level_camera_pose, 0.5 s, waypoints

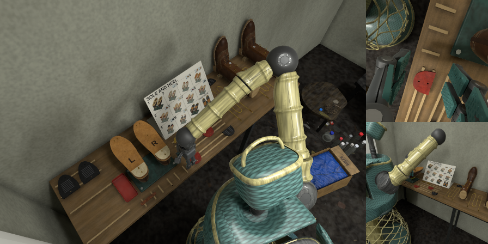R -14 1148 506, -1 100 -1, -66 0 75, 58. Base. Camera 1299, -2 84 54, 100 3 0
R496787377499600499434500575058 B500500500

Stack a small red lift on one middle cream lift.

R510810393500600499434500575058
